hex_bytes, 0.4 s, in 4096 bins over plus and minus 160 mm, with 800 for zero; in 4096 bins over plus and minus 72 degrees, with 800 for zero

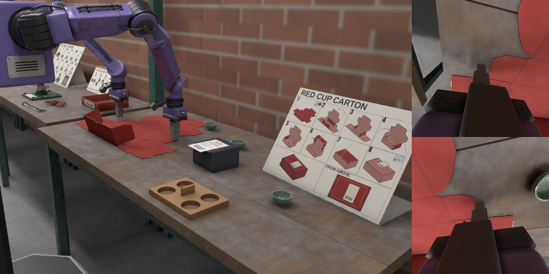R -113 484 1497, 0 100 0, 66 -1 -75, 0. L -399 483 1823, 0 100 0, 66 0 -75, 0. Base. Camera 509, 1 31 95, 100 -2 0

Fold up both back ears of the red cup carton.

7BB7DA8708007FF81BFFF81087387480080081DFFF800800800
